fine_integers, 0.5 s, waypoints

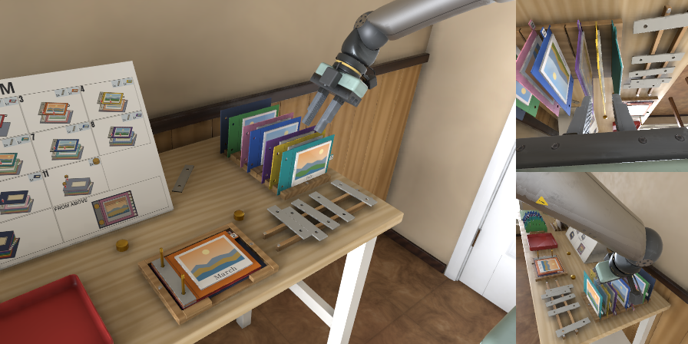R 615 63 143, 4 57 -82, -100 1 -4, 28. Camera 51 685 536, 65 -54 -53, -61 -79 6
61541,6289,14261,-18664,18510,5415,2819

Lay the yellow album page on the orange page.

61596,6761,13535,-18635,18532,5383,1319
